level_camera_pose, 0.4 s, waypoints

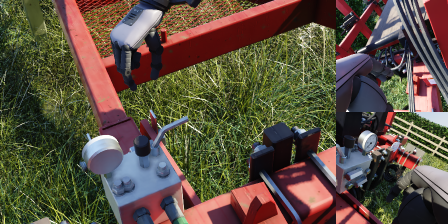R -104 720 807, 2 96 -28, -79 -16 -59, 25, tips 15 17 125, 23 71 126, 5 44 74, -11 40 66, -27 38 60. L 665 382 860, 0 100 0, -82 0 57, 96, tips 15 12 123, 26 -105 124, 5 -106 125, -16 -106 122, -40 -102 103. Camera 1732, -5 71 70, 100 7 0
R474680452502596472421484441025t500500500i500500500m500500500r500500500l500500500 L666596465500600500418500557096t500500500i500500500m500500500r500500500l500500500

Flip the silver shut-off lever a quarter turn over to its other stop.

R481675444501590457441466426016t500503500i500497500
